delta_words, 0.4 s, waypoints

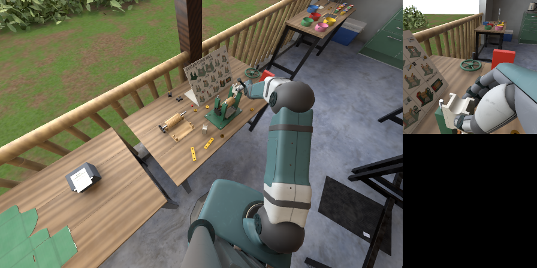R 248 652 717, -45 75 49, 73 -1 69, 24, tips 15 27 124, 21 65 125, 4 66 125. Base. Head 26 61. Camera 1623, 0 87 49, 100 0 0

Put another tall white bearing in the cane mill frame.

R down 47 tipaway 0 close 15t502517496i499489497m500494498 B500500500
